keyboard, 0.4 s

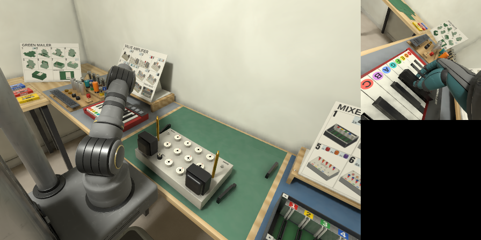R -380 525 923, -9 99 -5, -80 -4 60, 5, tips 13 33 105, 19 50 105, 3 51 107. Base. Camera 610, 3 56 83, 100 -5 0

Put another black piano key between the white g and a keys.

> f16 w1 i1 e1 x5
